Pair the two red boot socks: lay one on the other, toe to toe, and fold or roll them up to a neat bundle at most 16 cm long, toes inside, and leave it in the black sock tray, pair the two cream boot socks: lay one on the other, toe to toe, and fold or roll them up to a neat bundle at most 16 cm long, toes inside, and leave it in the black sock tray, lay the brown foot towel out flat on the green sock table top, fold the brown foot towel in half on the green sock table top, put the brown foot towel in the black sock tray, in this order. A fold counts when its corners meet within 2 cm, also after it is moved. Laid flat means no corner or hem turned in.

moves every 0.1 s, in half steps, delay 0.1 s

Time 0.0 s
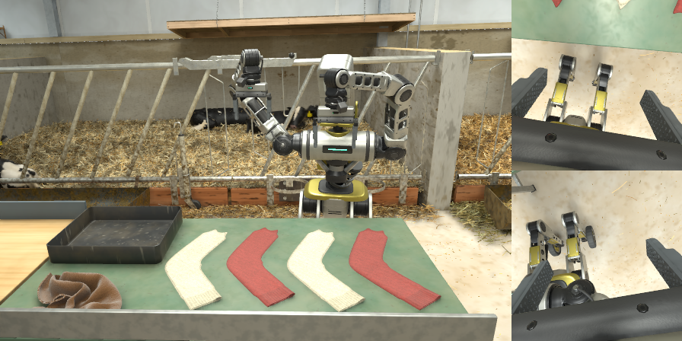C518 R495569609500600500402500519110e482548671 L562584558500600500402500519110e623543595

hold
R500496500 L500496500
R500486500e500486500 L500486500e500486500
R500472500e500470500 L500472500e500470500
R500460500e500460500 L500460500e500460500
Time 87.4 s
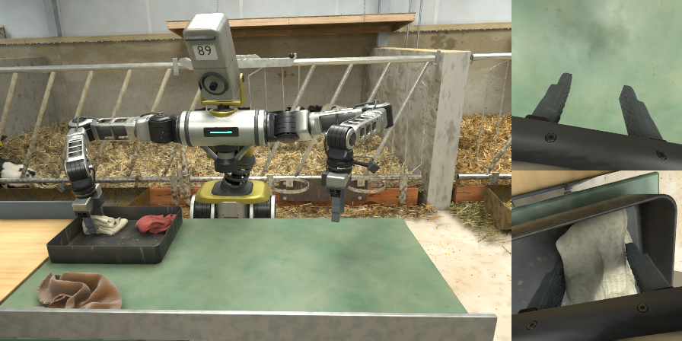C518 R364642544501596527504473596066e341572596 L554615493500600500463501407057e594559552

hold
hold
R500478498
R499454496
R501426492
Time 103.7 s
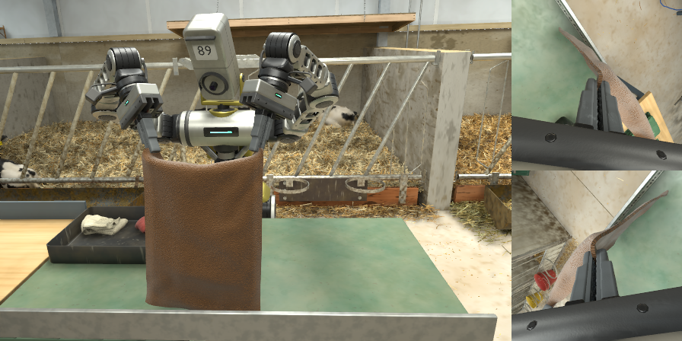C518 R448553442533580451437558552003e395539525 L500553440472589465429456444002e544533518

hold
hold
hold
hold
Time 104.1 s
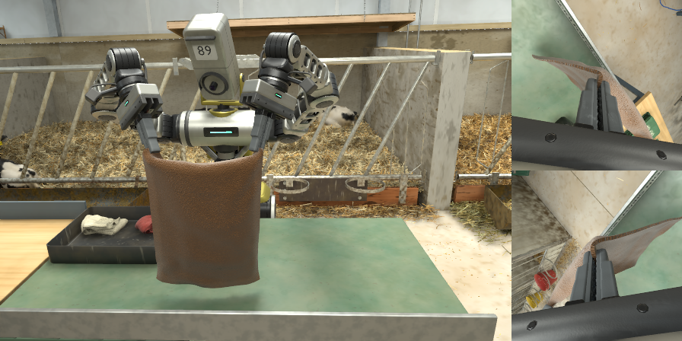C518 R448553442533581451437558552003e395539525 L500553440472589465429456444002e545533518

hold
hold
hold
hold
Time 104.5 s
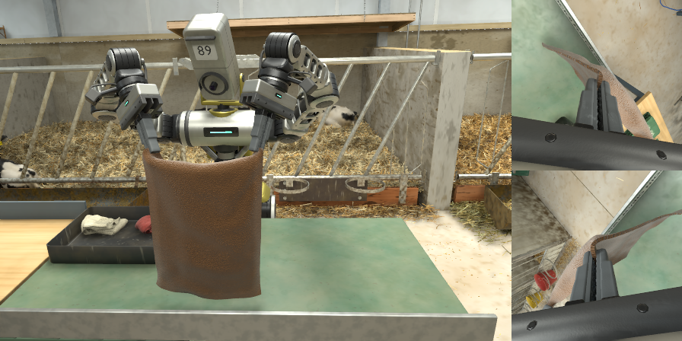C518 R448553442533581451437558552003e395539525 L500553440472589465429456444002e545533518

hold
hold
hold
hold
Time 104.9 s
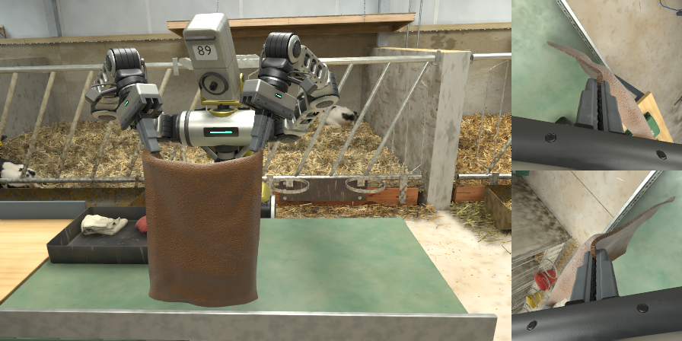C518 R448553442533581451437558552003e395539525 L500553440472589465429456444002e545533518

hold
hold
hold
hold
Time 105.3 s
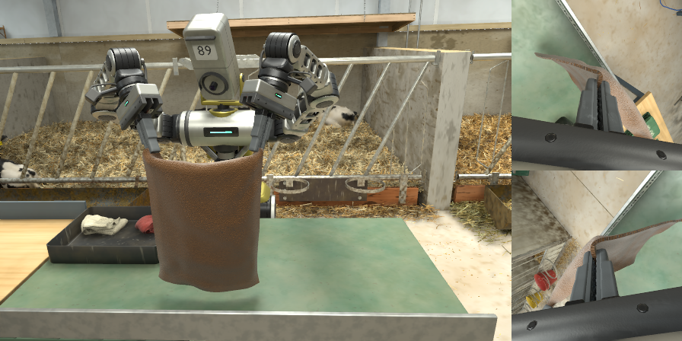C518 R448553442533581451437558552003e395539525 L500553440472589465429456444002e545533518

hold
hold
hold
hold
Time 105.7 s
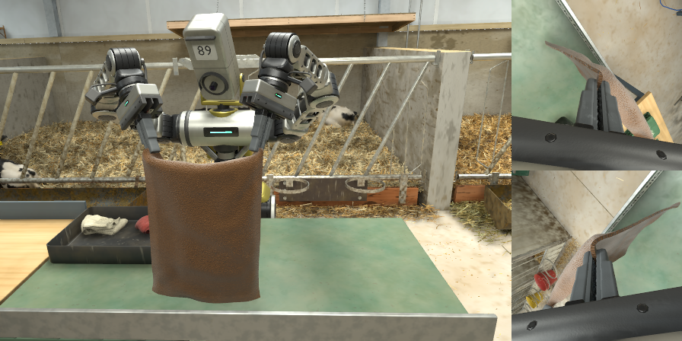C518 R448553442533581451437558552003e395539525 L500553440472589465429456444002e545533518

hold
hold
hold
hold
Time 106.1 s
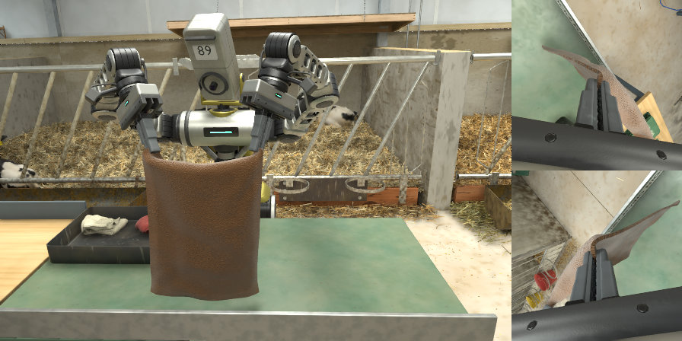C518 R448553442533581451437558552003e395539525 L500553440472589465429456444002e545533518

R499514508509500503500 L501514508506500499500
R497530519519500505500 L503530520514500498500
R497542535531498505500 L505542536524500496500
R499544551540498508500 L505544550532500495500
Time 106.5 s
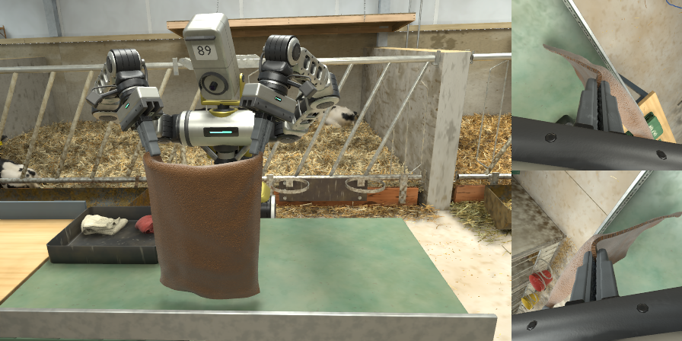C518 R448556444532584456436553555003e396539524 L500556442473591469429460442002e545534518

R499542565544500510500 L503542564537500492500
R501538573546500511500 L503538572541500492500
R500536579548500511500 L502536579543500492500e502504500
R502538579546500511500 L502538581541500492500
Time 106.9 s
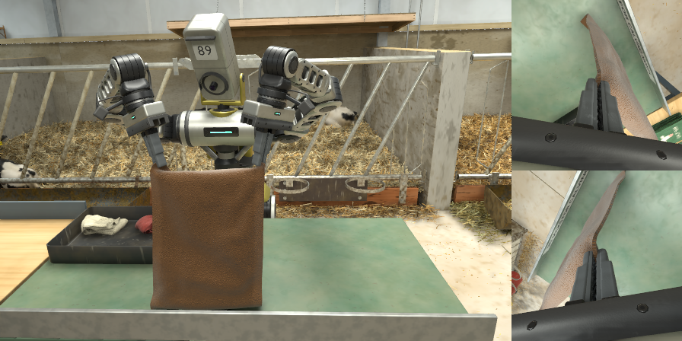C518 R447565457526595485433530568003e400540523 L501565455477597494428479434002e547536517

R500550581536500511500 L500548581531500491500
R500562579524500509500e448518506 L500562579519500493500
R497570575509502507500 L499572575507500493500
R498574571501502506500 L498574571499500494500
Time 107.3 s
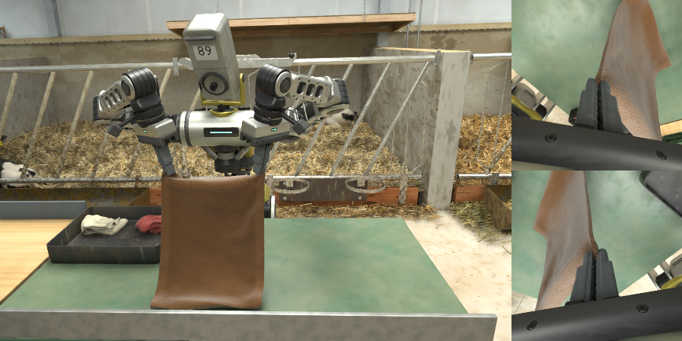C518 R448576473519598510432506573003e395544523 L501576472483597516427499432002e553538519

R498576569497500507500 L498574569495500495500
R498576569497500507500 L498574569493500495500e544512522
R500576569497500507500 L500576569493500495500e535510519
R498576569497500507500 L500574569495500495500
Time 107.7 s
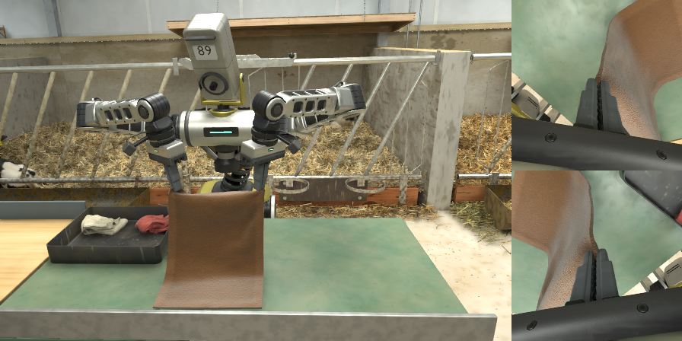C518 R447592489514599509432503573003e382549526 L501592487487598513427500431002e565542523

R498576569497500507500 L500576569495500493500
R500576569497500507500 L498576569495500493500
R500574567495500507500 L498574569495500495500
R498574567495500507500e490514501 L500574569495500495500e504510499
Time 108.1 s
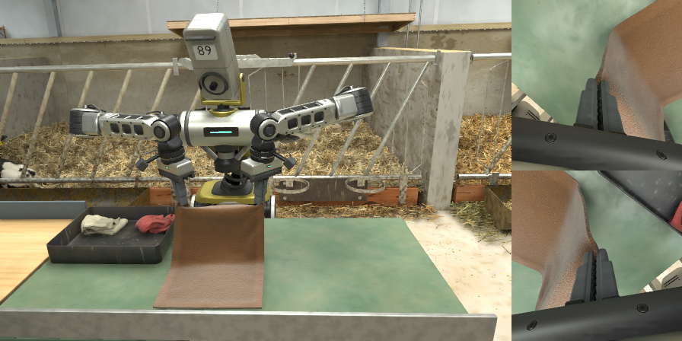C518 R447611505509599505432502573003e375555529 L500611504493599508427500431002e571546526

R498574569497500507500 L500576569495500495500
R498576569497500507500 L498576569493502495500
R500576567497500507500 L498576567493502493500
R500574567497500507500 L500572567495500493500
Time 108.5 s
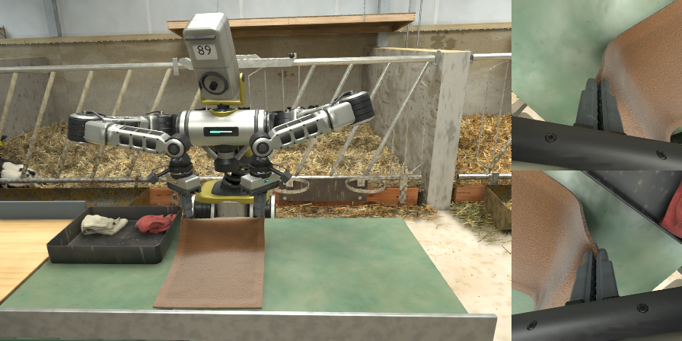C518 R447625518504600502432501573003e374558528 L500625517496600504427500432002e570548524

R499566563497500507500 L499566563
R500556557 L500558557497500496500e470522472
R501542546 L501544544499500496500e470518476
R499530535500500500516 L501528534505500495517e481516483
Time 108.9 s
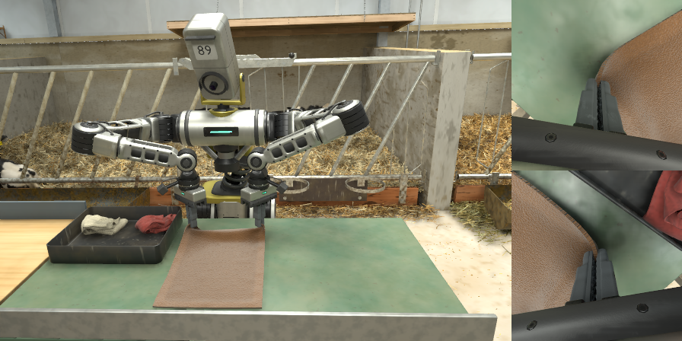C518 R447639532500600500432500573003e378565525 L500640530500600501427500432002e564553518

R495514523 L505514523510498497500e493508493
R490502516500500502533 L513502516510500497524e500500502
R486498514 L514496512507500495500e505498503
R488494512500500500510 L512492510509500495510
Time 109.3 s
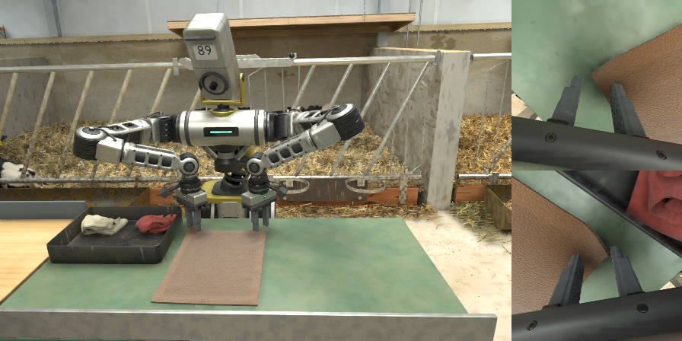C518 R446643537500600500432500573038e378567525 L501643536503600505427506432038e562555516

R492478503 L507478503508500497500
R497460494500500500509 L503462493506500497509
R501454490e491462507 L501454492
R501458492 L499458492502500500500
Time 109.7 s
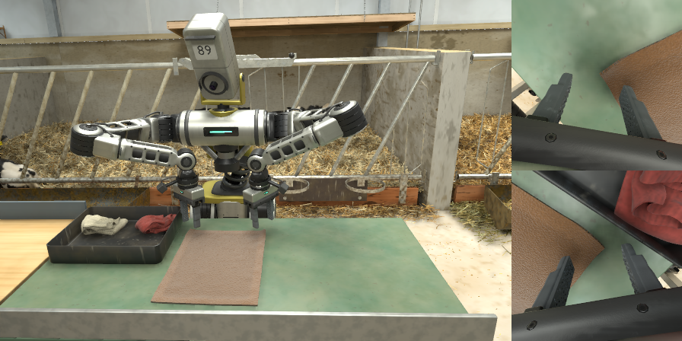C518 R444639538500600500432500573057e376564526 L503639536505599511427511432057e564552518

R499474494 L499474494
R500490498
hold
hold
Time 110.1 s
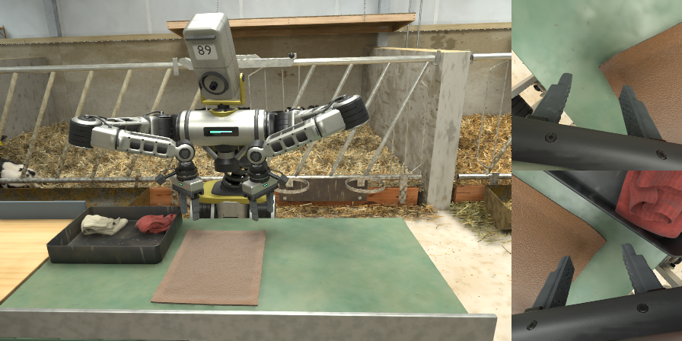C518 R444633537500600500432500573057e375560527 L503633535506599511427512432057e565549520

R500506500503500495496 L500506500501500504497
R500514502505500491489 L500514500504500512489
R499522504506502485500 L500520500505502519500
R501526506508502483492 L500526500504502524493
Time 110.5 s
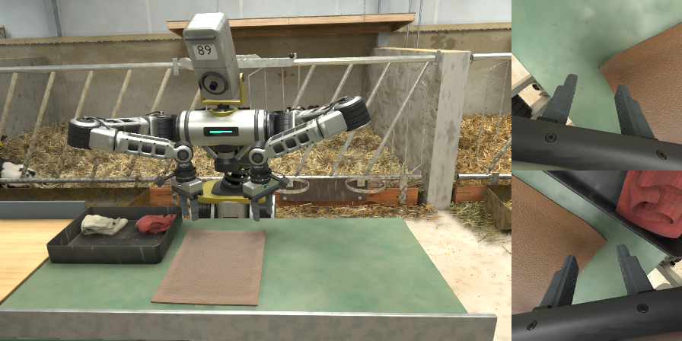C518 R444634537503600501432501573046e373561528 L503634535502599513427510432046e568551521

R501528508509502480500 L498528500504502526500
R501528508509502480495 L498528500506502527495
R501528506510502482500 L498530500505502523500
R501530504508502485500 L498530500503502520500e535542529
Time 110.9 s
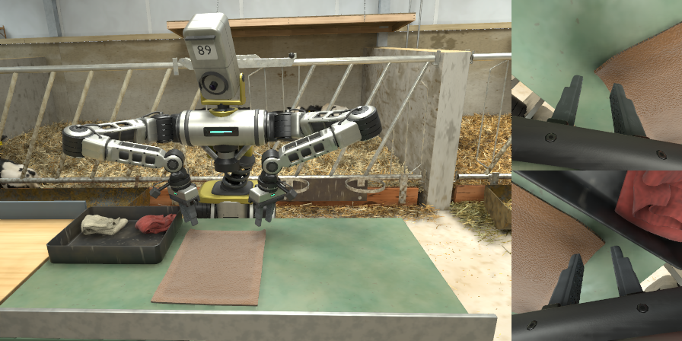C518 R444640539517598508433506574033e365568534 L503640535483597517425499434034e579559528

R498530502 L500530498502500512500e519538517
R500526502501500496493 L500526500501500506493
R502516498 L498516498
R503506495498500498494 L495504495498500502493
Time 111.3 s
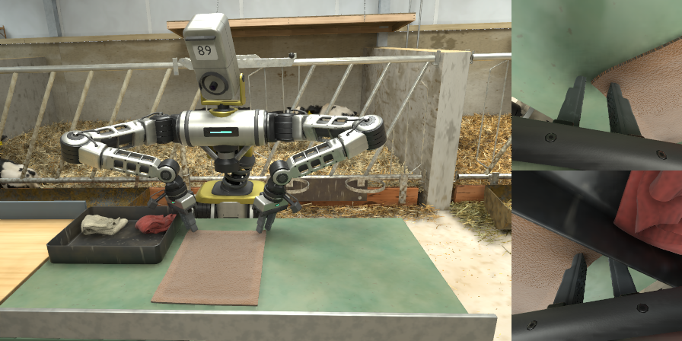C518 R444646540524596511434508575026e362573537 L502646535474595518425492434027e583566532

R505502493495500497500 L493502493496500503500
R505502493495500497490 L495502495497500505492
R505502493495500495490 L493502495495500505500
R505502493495500495497 L493502495495500505496
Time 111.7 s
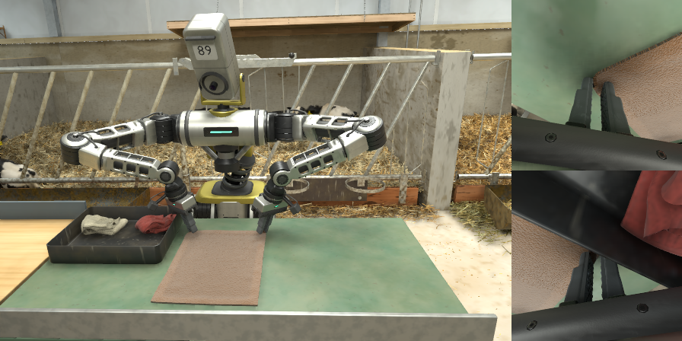C518 R445646538527596509434511575010e361574538 L501646534472594516425489435012e583567532

R505502493491500493500 L493502495493500509500
R505502495491500491495 L495502497491498509495
R504502497493502493500 L497502496493498507500
hold
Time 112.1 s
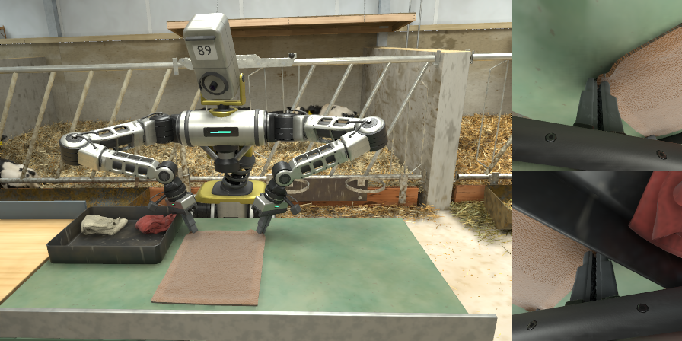C518 R446646537533595503435520574002e359575540 L500646533465593510426480435002e586568535

R500502498498500500500
L500502500500500500500
hold
hold
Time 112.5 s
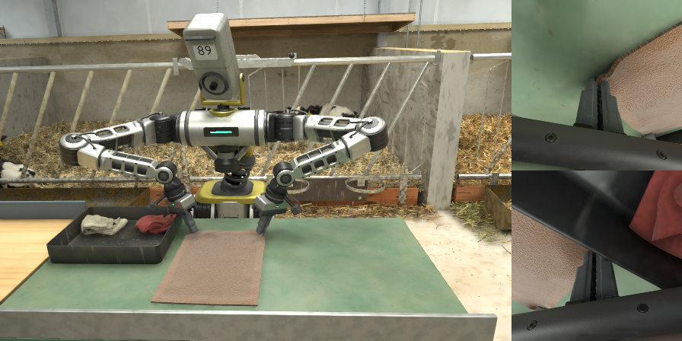C518 R446646537533594501436521574002e359575541 L500646533464593510427479435002e586568535

R498488486505506503500 L498488486503494495500
R498472472509514505500 L498472472507486491500
R497454454513522508500e512460486 L498454456508478489500e492486489
R496440444516526510500e514452484 L498442446510472486500e477458481
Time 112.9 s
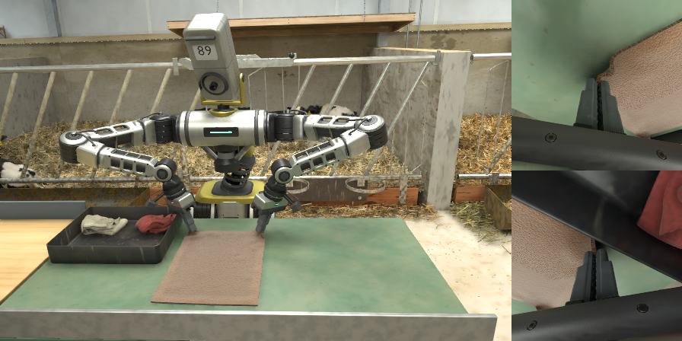C518 R446641531530595504442515580002e360571539 L500641527468594510432485428002e584566534

R495432436516530510500 L499434437512470484500
R492430432515534506500 L496430430512466486500
R493430426512538502500 L495430426511462494500
R493430422510540499500 L496430422508458499500
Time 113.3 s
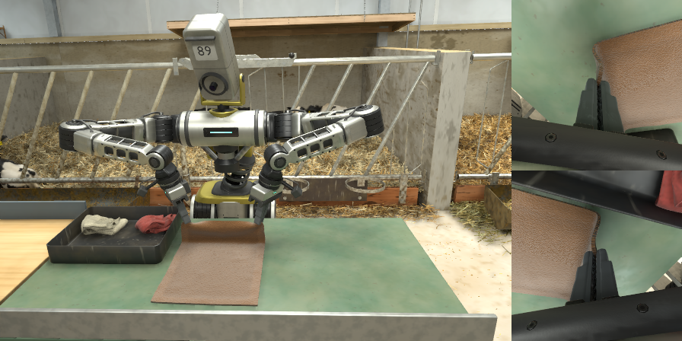C518 R444626517527596508463503593002e363563537 L499626513474596512451497413002e579557530

R492430416507544495500 L496430416507456503500
R491432412503548493500 L495432412505454505500
R490448408501550494500e511476494 L497448410503452506500e485478492
R490470406502550498500e518480487 L496472408500450502500e478480485
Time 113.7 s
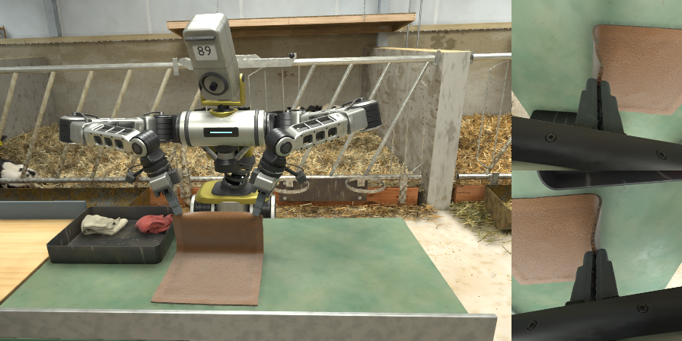C518 R443613501532595502493500600002e363559537 L498613497468595507479500402002e578553529

R490506406503548504500e529492476 L496506408501450496500e465492471
R491538410503548510500 L497538410503450491500e456500462
R491560414504546512500 L497560413502452488500e447506457
R490568417504546514500 L498568417502456486500e441510456
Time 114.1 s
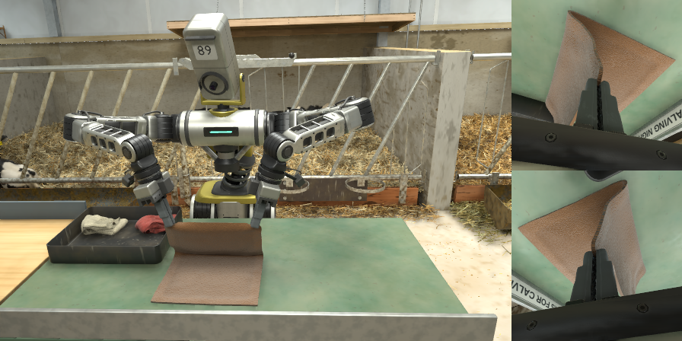C518 R441616481529596494528498596002e369557532 L497616477470596498515503401002e571551523

R490572419504544514500 L498570419502456486500
R490570419504544516500 L500570419502456486500
R491568423504542516500 L499570423504460485500
R491564428504536514500 L500564429504464485500
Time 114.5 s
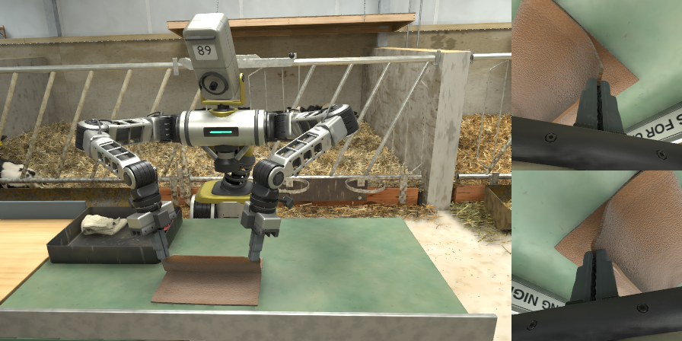C518 R440630464517598491558498582002e381562523 L496630460482598493546502411002e557555514

R491556441504528512500 L501554441506472485500
R493544453503520508500 L501544453506478485500
R493534465503516506500 L501536464506484487500
R492528473503512506518 L502530469504488489518
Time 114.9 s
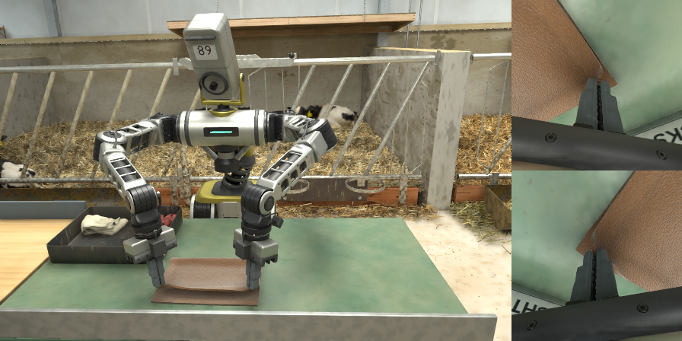C518 R439640452510599492572499569002e396569517 L495640448492600495563501422002e541563507

R489518479 L507518479
R488506486501502504527 L510506486502498498523
R488500490 L510498488
R491496491 L511496490
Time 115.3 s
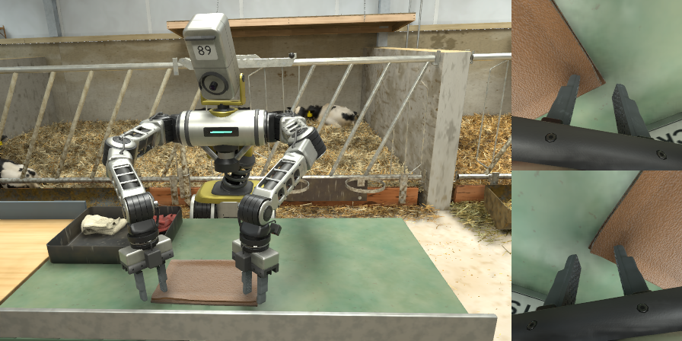C518 R436642447507599492576500565040e403573516 L497642443496600497566501425040e533568506

R495486495 L507486493
R500474498500500498519 L502474498500502500520
R505462505503500493500 L495462507506502501500
R512456510509500491514 L492458515515500504513
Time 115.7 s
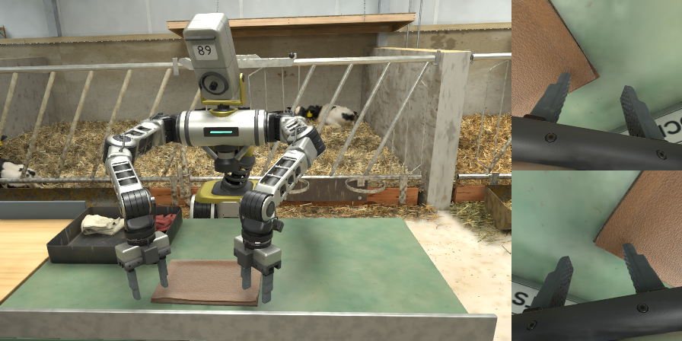C518 R436638447508599493576499565059e403572515 L498639443496600498566501425060e533567506

R514462510509498491500 L490464516515500504500
R511474508507498491500 L492476513512500502500
R505488505505500495500 L495488507509500503500
hold
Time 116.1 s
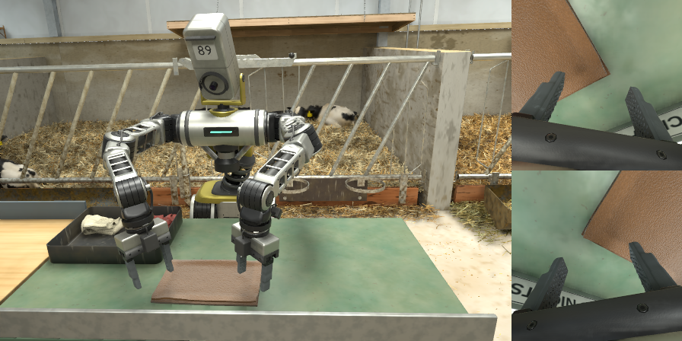C518 R438631449515599498575490566073e402569516 L496632445493600507566510425073e531565506

hold
hold
R498520502500500500489 L498518498498500500490
R498540502500500500476 L495540497496500503477
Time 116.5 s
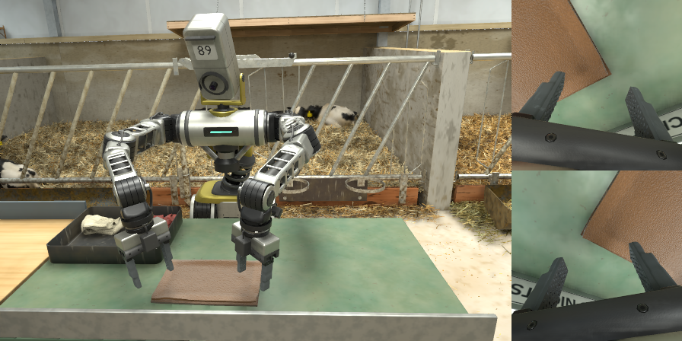C518 R438631449515599499575490565071e403569516 L496632445493599508566511425073e530566506

R498558500 L495556495495500505500
R498564498 L495560493495500505500
R498554500 L497552494
R498536500500500500490 L498536498498500502490
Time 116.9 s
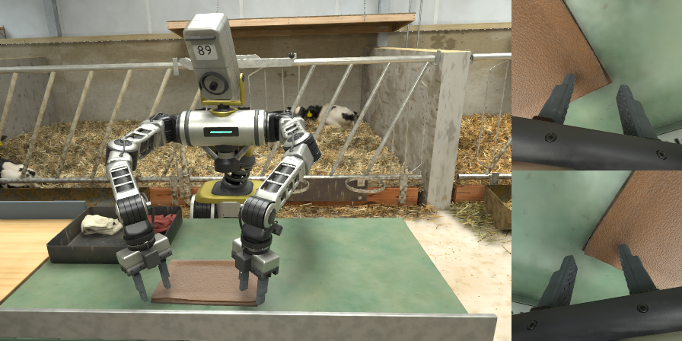C518 R438644449514599499575490566049e404575515 L495644444490599505565511425050e530571505

R503516504500500498500 L496518503500500502500
R507506507503500495490 L495506507503500504490
R509504507505500495500 L491504509507500505500
R509504507505500495490 L495504509507500505490
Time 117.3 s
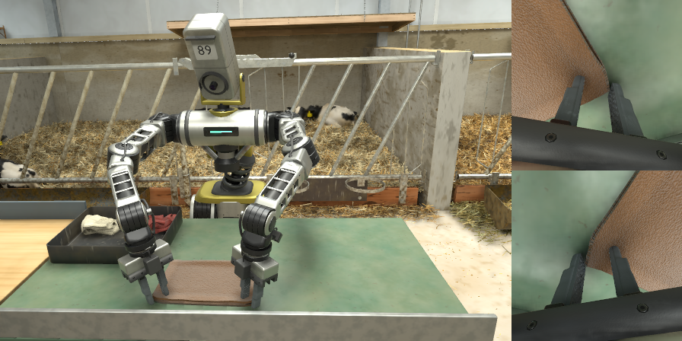C518 R438646450517599500575487565030e404578516 L494646445487599506565513425030e530574505

R509504509507500493500 L492504511509500507500
R507504509509500491490 L494504511509500507490
R509504509507500493500 L491506509509500507500
R507506507505500495495 L495506509507500503495
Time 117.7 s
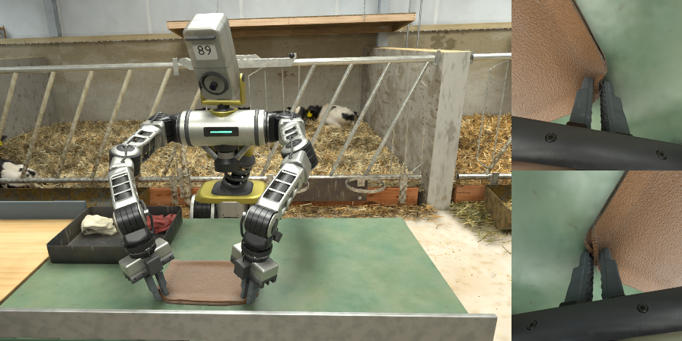C518 R440646451522597505574480564010e405579515 L492646447482598512564520426011e529576505

R507506507504500497495 L493506509502500502495
R505508505
L498508502
L498508502
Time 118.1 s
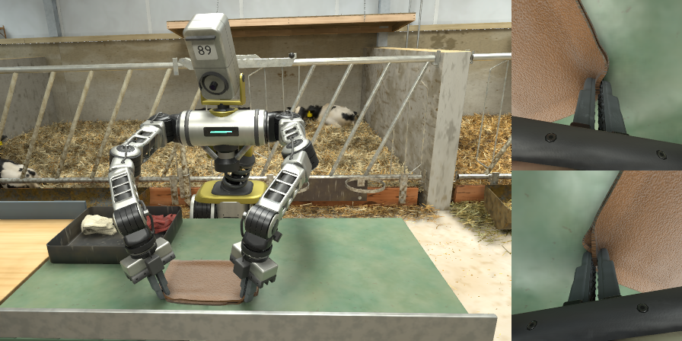C518 R441646452524597506574478564005e406579516 L491646448481597513564522427006e529576505

R502508502500500500490 L498508502502500500490
hold
hold
R502492512500500502500 L500492512500500498500
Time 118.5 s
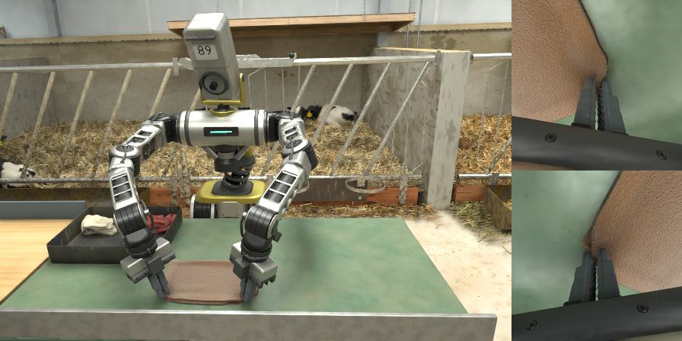C518 R441646452524597506574478564005e405579516 L491646448481597513564523427005e529576506

R502474526498500502500 L500474526495500497500
R502452542495500505500 L502452542491500497500e572432510
R502432554493500505500 L502434556491500497500
R501424561493500505500e431430526 L503424564491500497500
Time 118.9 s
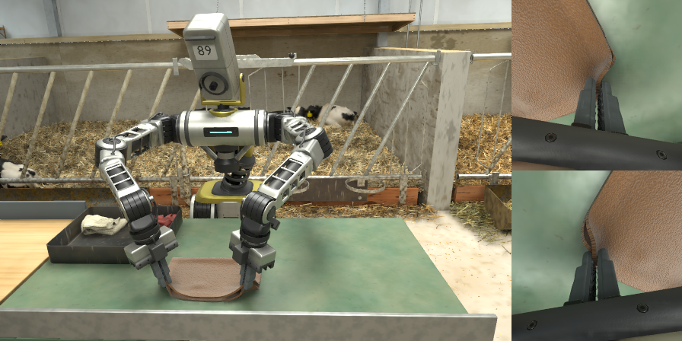C518 R442639459521598503574482565004e396574517 L491639455483598509565518426005e539568506

R501420564493500505500 L502420566490500498500
R504418566493500507500 L502420566490500498500
R502418566491500507500 L502420568489500496500
R499420565491500507500 L500420567489500496500
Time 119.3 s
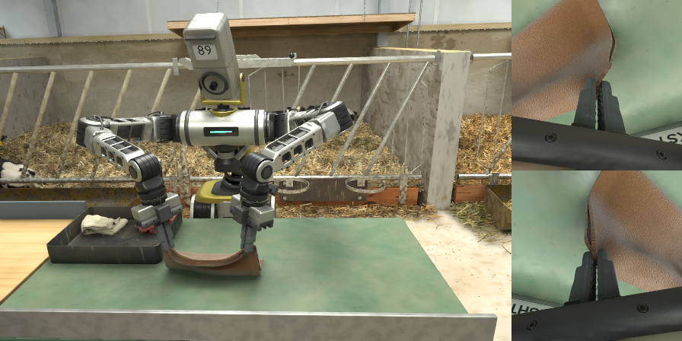C518 R442622472516599497575490565004e383559523 L492622469485599500566511425005e553552513

R498420565493500507500 L496420567489500496500
R486420567495500507500 L484422569491500497500e515442536
R470422569497498505500 L470424571494500499500
R445430567499498504500 L446432571496498501500
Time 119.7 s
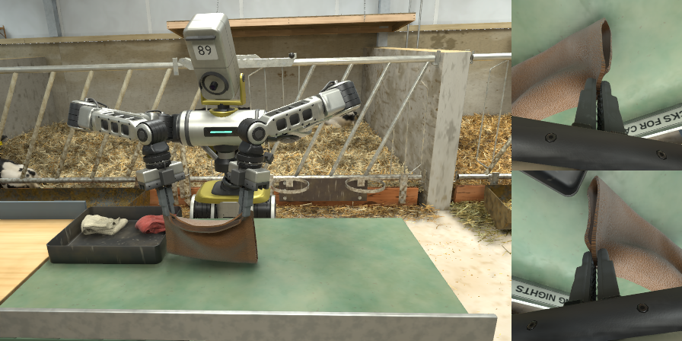C518 R440605487512599491575497566004e375548531 L490605483487599492566503425004e559539521

R426440561503498504500 L425442566496498503500
R410450558506498501500 L410452562501498504500
R399458555508498501500e431506581 L400456559501498506500
R395466556508498501500e438512584 L395464558501498506500
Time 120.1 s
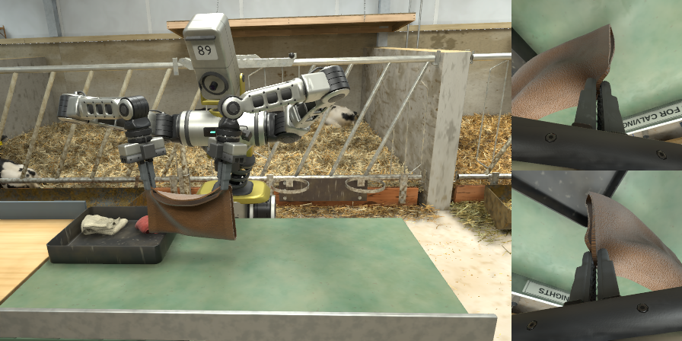C518 R424592500511599492575497566004e362545544 L473593497485598490567503426004e552530523

R395472558508496501500 L398472560503498506500
R398482560508496501500 L400484561503498506500e418474504
R400492559510498501500 L400492561503498506500e416476506
R402504561510500501500 L402504563503498506500e416486506
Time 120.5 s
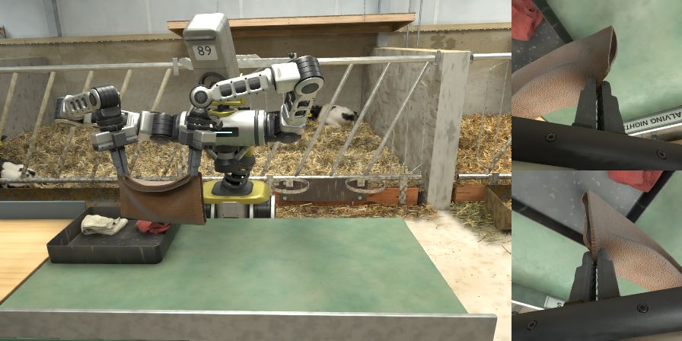C518 R402587512511599497574494567004e349550562 L451588510482598491568506427004e535523523

R404514563510500501500 L406514562503498508500e418494506
R406520562510498501500 L410518562503500508500e419500510
R412520562508498501500 L414518559505500505500e421502514
R440516543506500501500 L440514543e443504510
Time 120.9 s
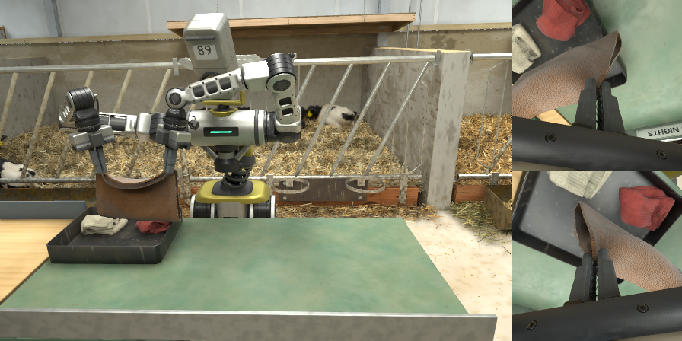C518 R382590526511599504573489567004e342560580 L431591524478597493568511428004e516521525

R469508521 L471508521
R487504508 L489504508501500504500
R489504508502500500500 L489504508
R487504508502500500500 L487504510
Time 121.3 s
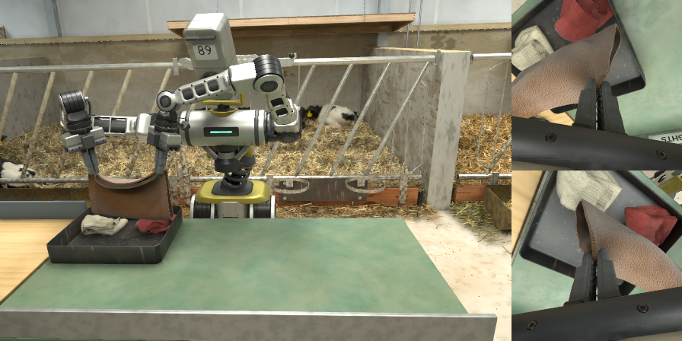C518 R375592531511599506573488567004e341566587 L425592528476597495568513428004e508522527

R485504508502500500500 L487504508
R487504508 L489504506
R489504508502500500500 L487504508502500502500
R489504510 L487504510
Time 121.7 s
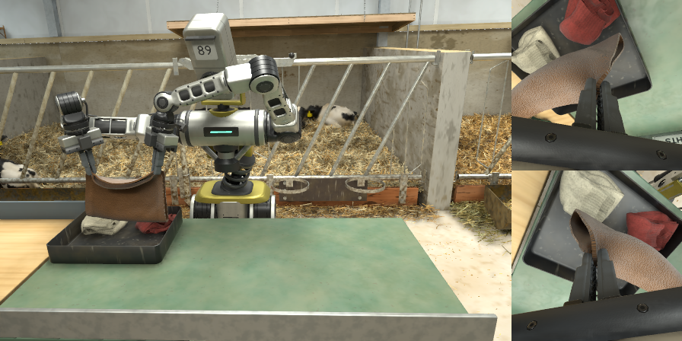C518 R372593533511599507574487567004e341568589 L422593530476597495568513428004e505522527

R487504510502500500500 L489504510
R487506508 L489504508
R489506508502500500500 L487504508
R489504508 L487504508
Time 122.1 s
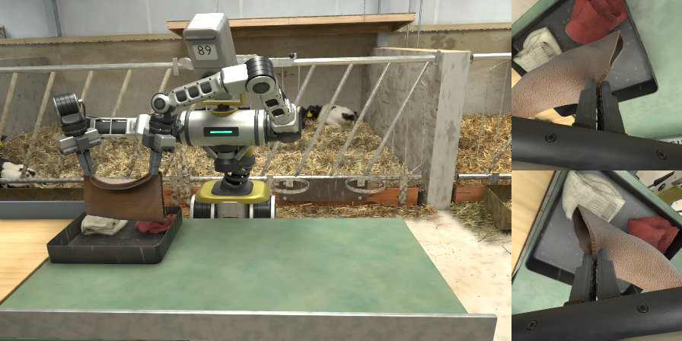C518 R370594534511599508573486566004e341569592 L419594532475597495568514428004e503523528

R487512508502498502500e501504510 L487514508500498502500
R485540508505498503500e501496520 L485542508e492500503
R486568502507500505500 L486568502e473524496
R488586486505500507500 L491576483498500500500
